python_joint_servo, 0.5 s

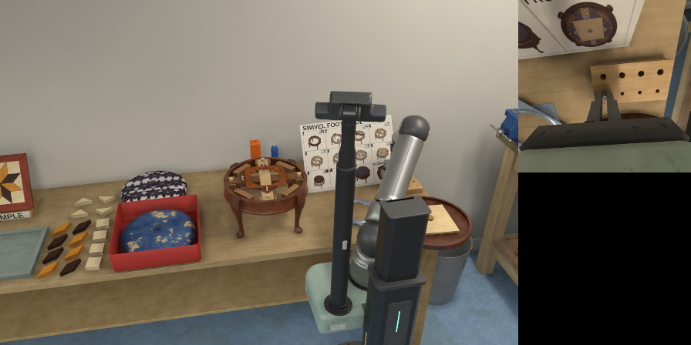R joints 46 40 22 92 -18 51 -16, 525 -285 45, 0 0 -100, -2 -100 0, 8. Torso joints 408. Base. Camera -1094 515 1224, 84 -11 -53, -16 -99 -5
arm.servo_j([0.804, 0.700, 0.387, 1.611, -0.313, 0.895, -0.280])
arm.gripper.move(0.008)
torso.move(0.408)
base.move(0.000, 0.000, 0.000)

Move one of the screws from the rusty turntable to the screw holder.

arm.servo_j([0.805, 0.701, 0.386, 1.612, -0.313, 0.893, -0.281])
arm.gripper.move(0.021)
